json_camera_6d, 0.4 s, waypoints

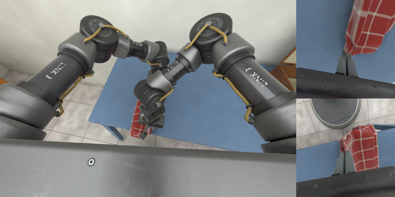R 15 143 619, 0 49 87, -98 -16 9, 2. L 60 -99 762, 5 24 97, -98 -17 9, 2. Base. Head 3 60. Camera 697, 0 -50 -87
{"right": {"position": [0.015, 0.143, 0.619], "rotation": [-0.189, 0.854, -0.485, -0.982, -0.164, 0.094], "gripper": 0.002}, "left": {"position": [0.060, -0.099, 0.762], "rotation": [-0.185, 0.956, -0.229, -0.982, -0.168, 0.091], "gripper": 0.002}, "base": [0.000, 0.000, 0.000], "head": [0.051, 1.048]}

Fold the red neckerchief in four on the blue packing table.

{"right": {"position": [0.035, 0.157, 0.635], "rotation": [-0.191, 0.853, -0.486, -0.982, -0.165, 0.096], "gripper": 0.000}, "left": {"position": [0.079, -0.086, 0.777], "rotation": [-0.185, 0.956, -0.226, -0.981, -0.168, 0.092], "gripper": 0.000}, "base": [0.000, 0.000, 0.000], "head": [0.051, 1.048]}
